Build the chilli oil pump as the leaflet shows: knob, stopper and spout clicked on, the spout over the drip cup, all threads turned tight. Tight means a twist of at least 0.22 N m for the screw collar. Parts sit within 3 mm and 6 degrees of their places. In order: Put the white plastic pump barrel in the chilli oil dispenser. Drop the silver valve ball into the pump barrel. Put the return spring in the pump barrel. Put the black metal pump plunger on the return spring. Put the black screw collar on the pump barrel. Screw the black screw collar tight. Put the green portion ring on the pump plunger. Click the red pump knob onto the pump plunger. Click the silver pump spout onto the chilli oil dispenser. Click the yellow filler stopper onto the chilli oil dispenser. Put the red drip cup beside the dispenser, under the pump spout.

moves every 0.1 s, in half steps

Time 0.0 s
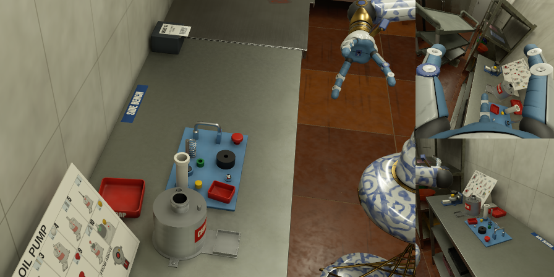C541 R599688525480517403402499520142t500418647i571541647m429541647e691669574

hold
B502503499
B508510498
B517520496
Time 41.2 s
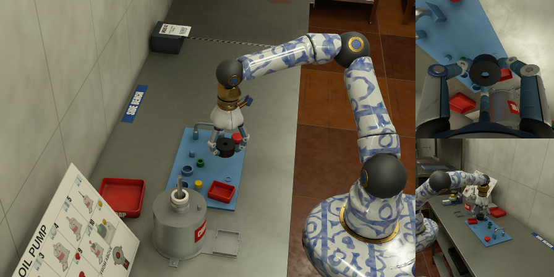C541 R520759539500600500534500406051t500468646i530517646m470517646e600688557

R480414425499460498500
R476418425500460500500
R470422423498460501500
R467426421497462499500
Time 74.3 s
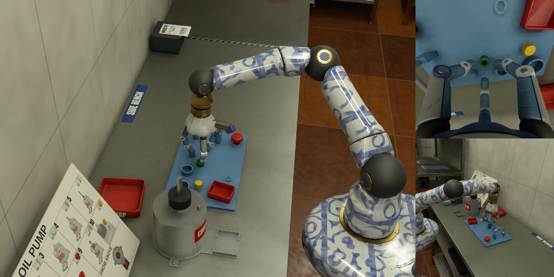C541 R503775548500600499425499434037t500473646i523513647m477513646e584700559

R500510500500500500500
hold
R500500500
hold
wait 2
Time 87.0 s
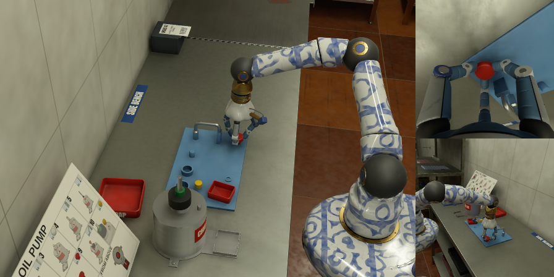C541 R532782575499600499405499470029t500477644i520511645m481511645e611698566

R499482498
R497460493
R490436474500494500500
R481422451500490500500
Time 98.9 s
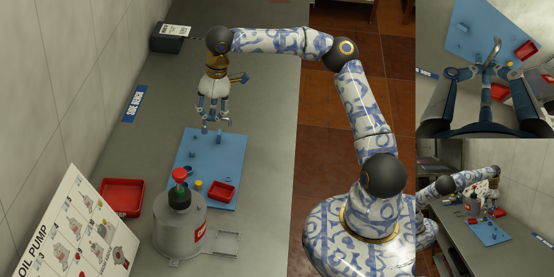C541 R511744552494600501486500401004t500488645i506507644m495507644e595694560

R520462393t500507497i494494496m506492495
R518464392t500503499i499497499m501495499
R513466392t500502499i501497499m500496499
R508468390m500496499
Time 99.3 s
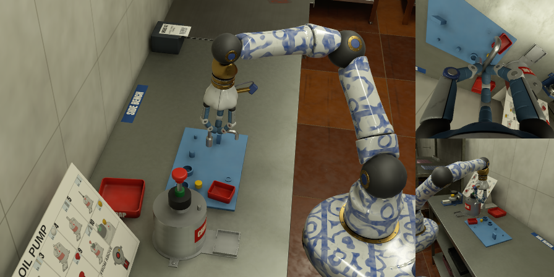C541 R514738532495600501486500401005t500486646i507507644m494507645e596685553

R504470387t500505498i498496499m502495498e479474466
R498472388t500507497i496496498m503495497e471478463
R494476388t500508497i495496498m504495497e466478456
R489478388t500508496i494495496m506494496e462480452
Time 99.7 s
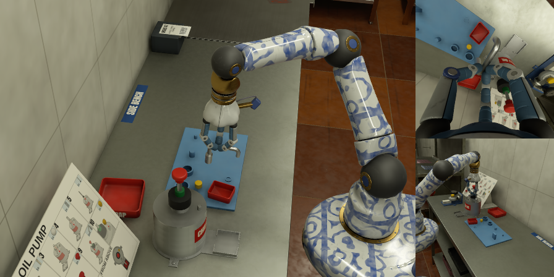C541 R515732505495600501486500401005t500487646i507506645m494507645e591680544

R487482389t500509496i493494495m507493495e456484448
R482490391t500505498i497496498m503495498e450490446
R479498395i498497498m502496498e450494446
R481510412e455500457
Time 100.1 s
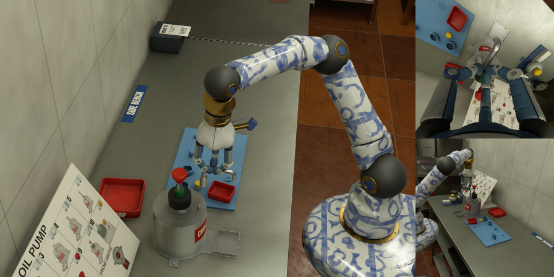C541 R511730482496600501486500401005t500487646i508507645m494507645e580677533

R485522436e466506470
R493524466e481508487
R498520487
R499510498
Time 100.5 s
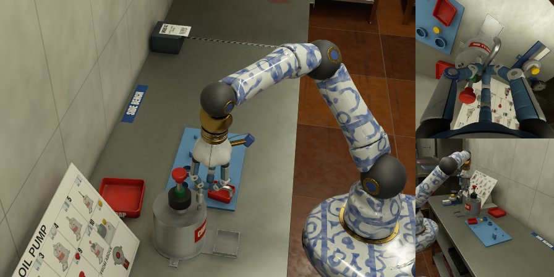C541 R510735476495600500486500401005t500487646i508507644m494507645e575678528

R500504500i498497499
Ri497496498m503495498
Ri498497499m502496498
hold
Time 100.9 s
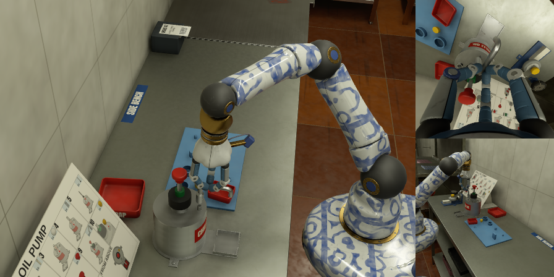C541 R510735476495600500486499401005t500487646i508507645m494507645e575678529

hold
R498500501498500501500
R499502503495500498500
R499502503492500497500
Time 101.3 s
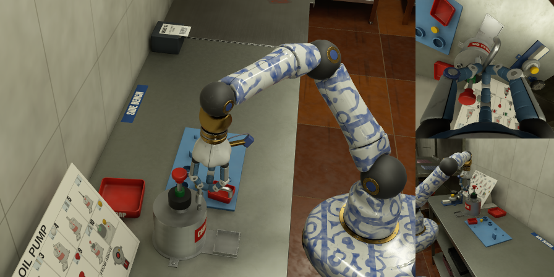C541 R510735476496600498486497401005t500487646i508507645m494507645e575679530

R496502502490500498500
R496504502490500498500
R499506503490500498500
R499508503493500499500
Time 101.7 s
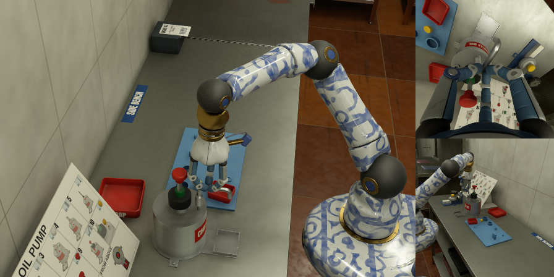C541 R509736476498600491486490401005t500487646i508507645m494507645e575681533

R500508500
R499510498
R500510500
R500500500
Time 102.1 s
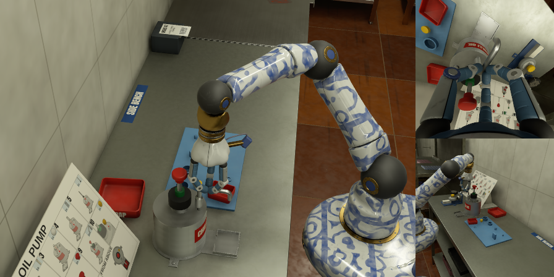C541 R509738476498599490486490401005t500487646i508507645m494507644e575682534

R498498501
hold
hold
hold
hold
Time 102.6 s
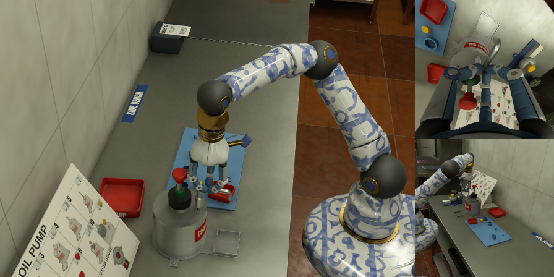C541 R509737476498599490486490401005t500487646i508507645m494507644e575682533

R500496500
R500492500
R500490500
R500492500
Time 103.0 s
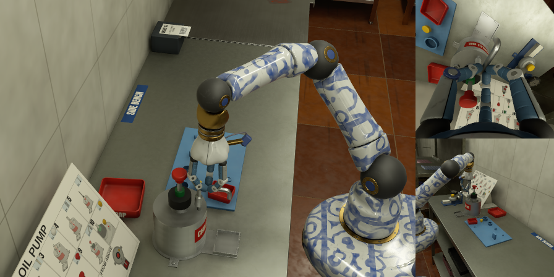C541 R509736476498599490486490401005t500487646i508507645m494507645e575681533

hold
hold
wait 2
R502504499499502498500
R502508499
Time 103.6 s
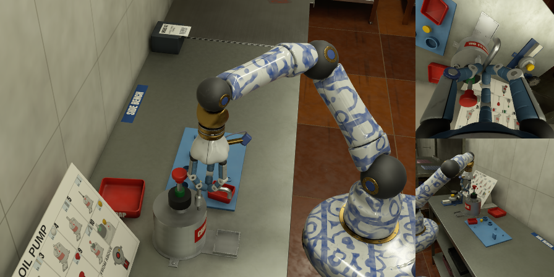C541 R509736476498599490486490402005t500487646i508507645m494507645e575681533

R500510500
R500510500499500498500
R500510500498502496500
R500510500
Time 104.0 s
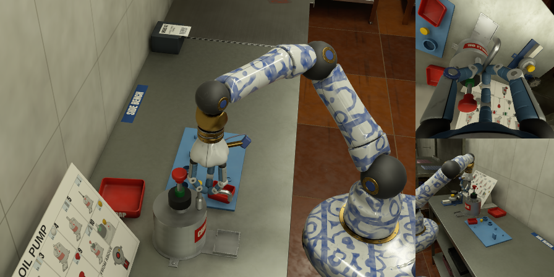C541 R509738476500599489485489402005t500487646i508507645m494507645e574682533

R500508500
R500506500
hold
R500500500501500497500
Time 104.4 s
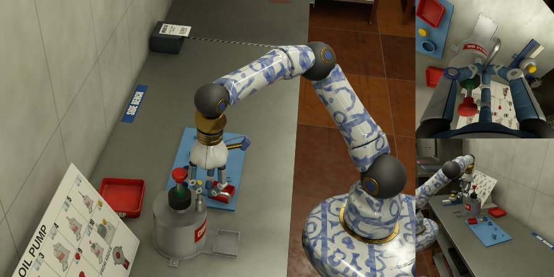C541 R509740476500599489484489402005t500487646i508507645m494507645e574683534

hold
R500500500500500500500
R500504500
R498512501
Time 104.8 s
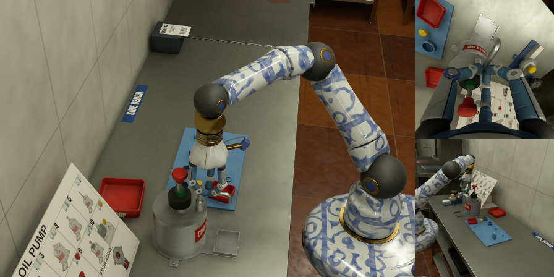C541 R509740476501599489484490402005t500487646i508507645m494507644e573683534

R496518502
R495522503
R494524501
R492526502i496495498m501494499
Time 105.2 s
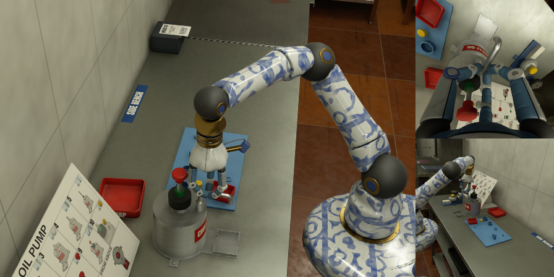C541 R509742476500599489484489402007t500486646i509508645m496508643e573683534

R494520501t500508497i495494497
Rt500506497i494496496m504495497
R502494499t500503499i496499498m503498499
R503484501t500502499m502498499
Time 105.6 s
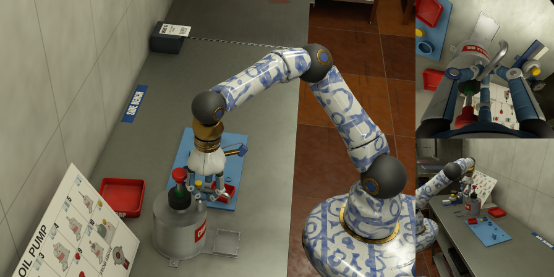C541 R508745476501599489484490402000t500491645i507504644m495504643e572684534

R504478500i497499499
R506480499t500501500i498500500m501499500
R504486500t500500501i499500500m500499500
hold
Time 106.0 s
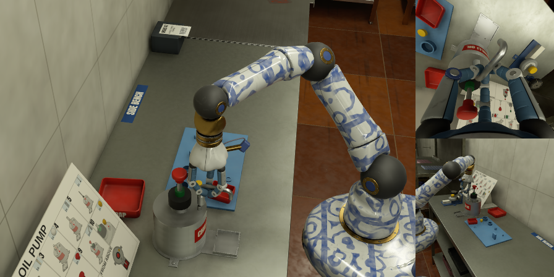C541 R509741476500599489484490402001t500490645i508504645m494504644e573683534

Rt500501500m500499500
Ri499500500m500500501
Rt500501500i500501500
R500502500t500503498i497498498m504498498
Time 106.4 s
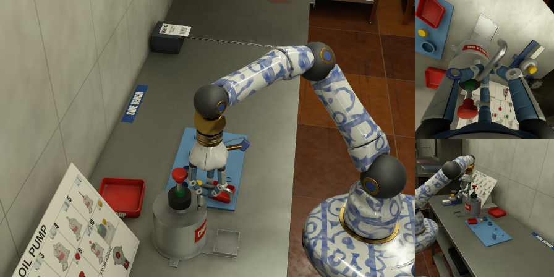C541 R509741476501599489484490402002t500490646i508504645m493504645e573683534

R497510499t500505497i493496496m507496496
R496520500i494497497
R496524502t500506497i492496495m508495495
R496522502t500505498i493497496m507496496
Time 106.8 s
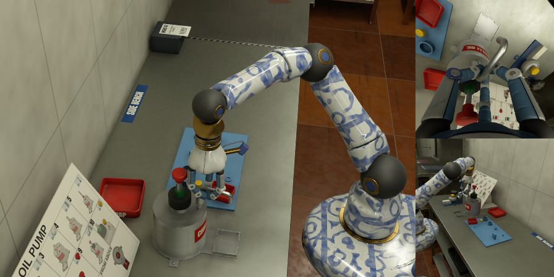C541 R509744476501599489484490402000t500492645i507503644m495503644e572684534

R496518502t500497501i502502501m498501501
R497512499t500501500i498499500m502499499
Rt500504498i494497497m507496496
R502492499t500507497i491496495m509495495
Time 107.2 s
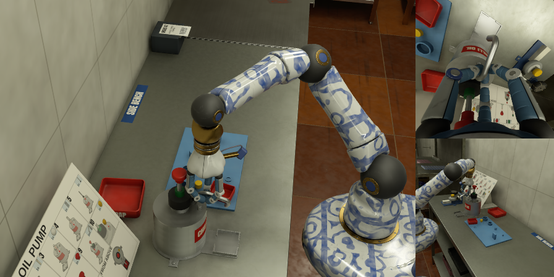C541 R508747476501599489484489402000t500491645i507504645m494503645e571685535

R504478500i493496496m508496496
R504470500t500506497i492496495m508495495
R504472500i491495495m509495494
R504480500t500507497
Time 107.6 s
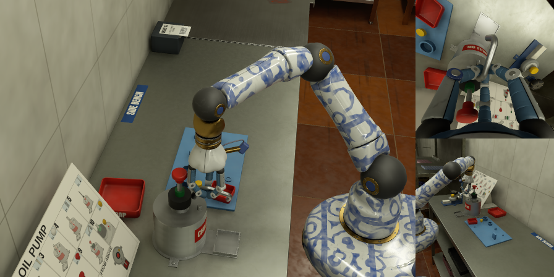C541 R509742476500599489484489402000t500492645i507503644m495503645e573683534

Rt500506497i492496495m509495495
Ri492496496m508495496
Rt500505497i493497496m507496496
Rt500504498i494497497m506496496
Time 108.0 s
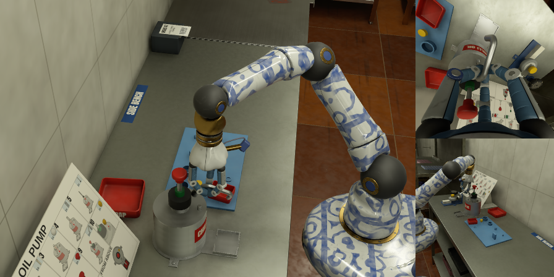C541 R509741476501599489484489402000t500492645i507503645m495503645e573683534

R504498503t500503499i496498498m504497498
R509498509t500502499i496499498m504498498
R517496518
R527496529t500501499i498500499m502499499
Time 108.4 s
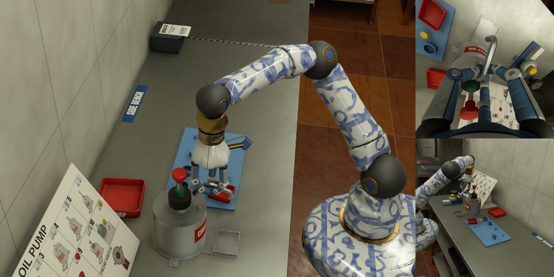C541 R511741478500599489484489402000t500491646i507503645m494503645e575682535

R531496538
R529498544500498500500
R524498551500492500500
R520500561499484498500
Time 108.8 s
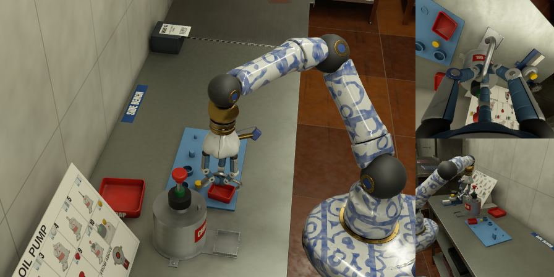C541 R517740487500599489487489401000t500491646i508504645m494503646e584681541

R516502572501478497500i497499499e525524544
R512504581502476499500m503498499
R504506584500474500500t500503499m504498498
R500510584500472500500i496498498
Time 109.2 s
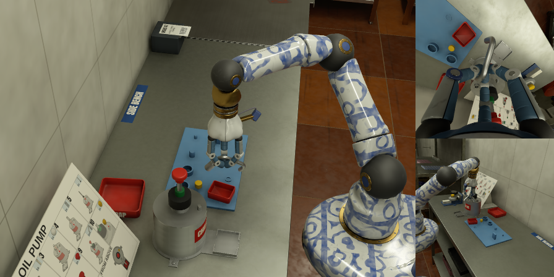C541 R519741504502599489504489401000t500491646i507504645m494503646e589687551

R497514583502474499500t500504499
R495518582502476499500t500503499
R492522581502476499500i497499498
R490524582502478499500t500502499i497499499m503498498
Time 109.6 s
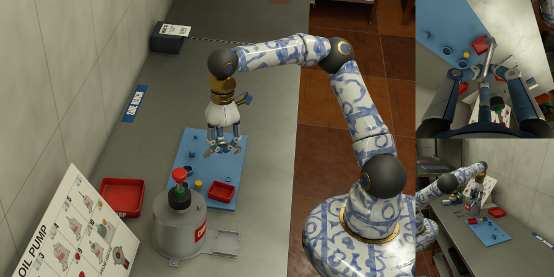C541 R518745521504599490523489403000t500491646i507503645m494503646e591693557

R489526580500478500500t500501499i498500499m502499499e499536527
R488528578501478502500t500501500i498500500e499538525
R488528578503476501500t500501500i499500500m501499500e499534521
R488528578503476501500t500501500
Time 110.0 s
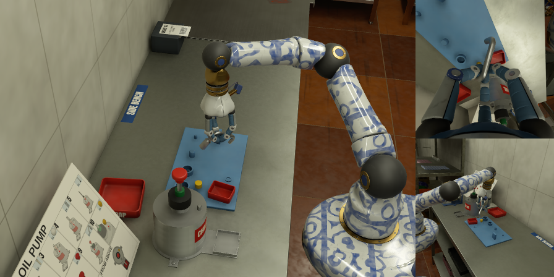C541 R515750536505599490536489408001t500491646i508504646m494504646e591701563

R488526577502478499500e495520509
R489526576502478499500e496508502
R490522569503480501500e496506502
R491520560501482502500
